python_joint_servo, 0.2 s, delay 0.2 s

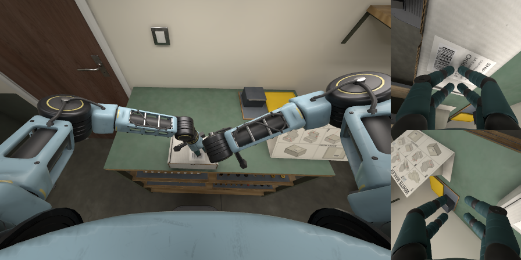R joints 88 25 -121 124 48 -109 -6, 396 -181 1066, 49 -55 -68, -17 70 -69, 30, tips 19 -23 131, 19 23 131, -19 23 132, -19 -23 131. L joints 75 20 -112 96 63 -48 -69, 414 -24 947, 13 -28 -95, 92 40 0, 5, tips 19 11 131, 19 -10 131, -19 -10 131, -19 10 131. Torso joints 887. Base. Head 0 58. Camera 124 0 1573, 53 0 -85, 0 -100 0
right.servo_j([1.529, 0.437, -2.105, 2.172, 0.842, -1.899, -0.106])
right.gripper.move(0.030)
right.move_thumb(0.019, -0.023, 0.131)
right.move_index(0.019, 0.023, 0.131)
right.move_middle(-0.019, 0.023, 0.132)
right.move_ring(-0.019, -0.023, 0.131)
left.servo_j([1.303, 0.348, -1.962, 1.678, 1.107, -0.839, -1.200])
left.gripper.move(0.005)
left.move_thumb(0.019, 0.011, 0.131)
left.move_index(0.019, -0.010, 0.131)
left.move_middle(-0.019, -0.010, 0.131)
left.move_ring(-0.019, 0.010, 0.131)
torso.move(0.887)
base.move(0.000, 0.000, 0.000)
head.move(0.001, 1.013)

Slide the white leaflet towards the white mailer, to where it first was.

right.servo_j([1.656, 0.652, -1.988, 2.048, 1.107, -1.798, 0.008])
right.move_ring(-0.019, -0.023, 0.132)
left.servo_j([1.300, 0.376, -1.976, 1.793, 1.019, -0.868, -1.088])
left.move_thumb(0.019, 0.010, 0.132)
left.move_index(0.019, -0.011, 0.132)
left.move_middle(-0.019, -0.011, 0.131)
left.move_ring(-0.019, 0.011, 0.131)
torso.move(0.886)
head.move(0.002, 1.013)
